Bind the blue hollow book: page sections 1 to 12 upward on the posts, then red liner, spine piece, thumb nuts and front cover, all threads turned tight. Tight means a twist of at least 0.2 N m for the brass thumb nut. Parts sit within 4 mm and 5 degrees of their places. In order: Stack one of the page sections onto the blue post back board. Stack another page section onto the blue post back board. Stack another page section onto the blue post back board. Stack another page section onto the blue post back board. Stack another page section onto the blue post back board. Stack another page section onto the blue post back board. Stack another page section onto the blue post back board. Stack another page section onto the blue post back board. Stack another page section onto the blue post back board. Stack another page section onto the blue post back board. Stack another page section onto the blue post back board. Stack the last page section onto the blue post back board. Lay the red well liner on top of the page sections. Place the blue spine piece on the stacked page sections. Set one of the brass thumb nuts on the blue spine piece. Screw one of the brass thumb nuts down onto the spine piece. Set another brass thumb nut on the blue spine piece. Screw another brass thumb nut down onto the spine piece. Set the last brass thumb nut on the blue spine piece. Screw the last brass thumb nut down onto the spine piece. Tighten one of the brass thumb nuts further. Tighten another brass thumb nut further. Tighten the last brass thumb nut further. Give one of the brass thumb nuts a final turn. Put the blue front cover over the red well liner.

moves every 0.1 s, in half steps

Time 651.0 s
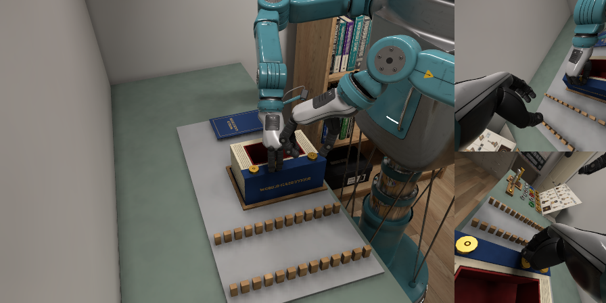C539 R528656425501600499489499401000t527551618i523557625m507557625e534591520 L539611384500600500599500484035t516478624i524428626m507428625e623574340

Rt489471507i501515501m500514500
Rt488468507m500515501
Rt486471504i500508500m500509501
R493506502502500501500t489482501m500503500
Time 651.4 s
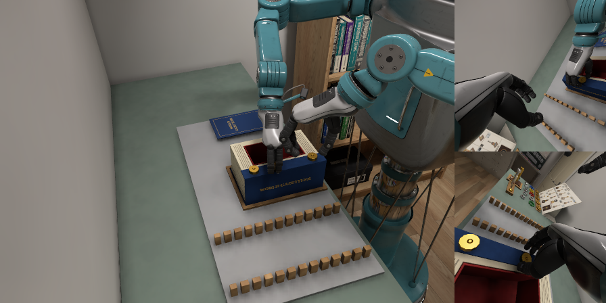C539 R528657426501600499488499401036t516521624i524571625m506572625e534591520 L539611384500600500599500484035t516478624i524428626m507428625e623574340

Rt498498500
Rt502505500
Rt503507500
Rt502504500
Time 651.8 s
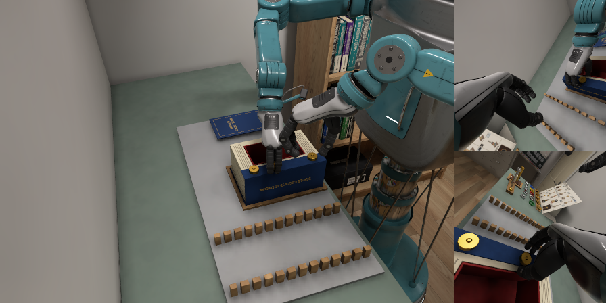C539 R528657426500600500488500401037t514520624i524572625m506572625e534591520 L539611384500600500599500484035t516478624i524428626m507428625e623574340

Rt501502500
hold
hold
hold
R500500500500492500500
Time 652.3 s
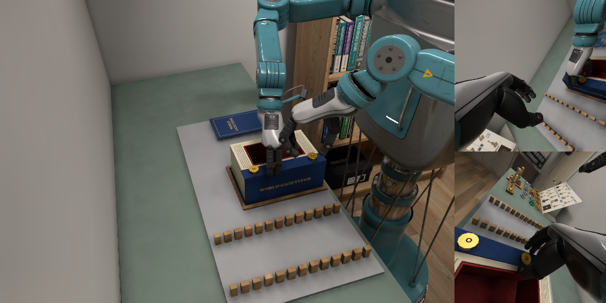C539 R528657426500600500489500401036t515521624i524572625m506572625e534591520 L539611384500600500599500484035t516478624i524428626m507428625e623574340

R500500500500476500500
R499502502502460501500
R500502500502450501500
R500500500500444500500
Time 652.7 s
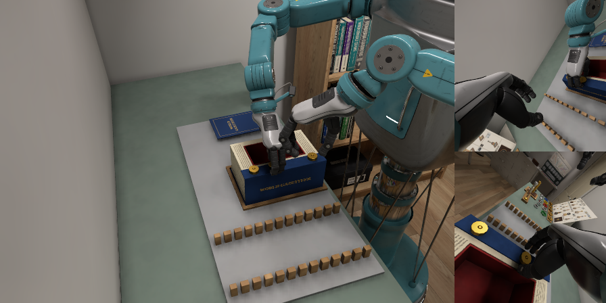C539 R528657426500600501519501402036t515521624i524572625m506572625e534595519 L539611384500600500599500484035t516478624i524428626m507428625e623574340

R502500501498438499500
R500500500498436499500
R500500500500434500500
R501500498500434500500
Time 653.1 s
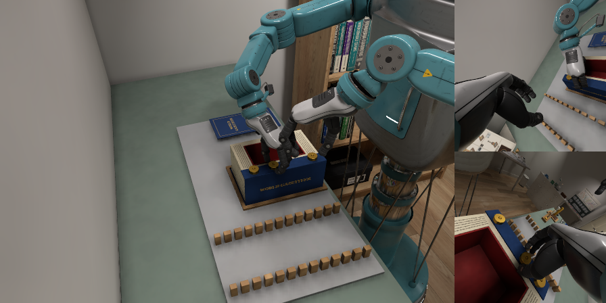C539 R528657426501600500557499418036t515521624i524572625m506572625e537601510 L539611384500600500599500484035t516478624i524428626m507428625e623574340

R501500498499436502500
R500500500501440502500
R500502500501446502500
R498500499502458501500t500504500i500496500m500496500
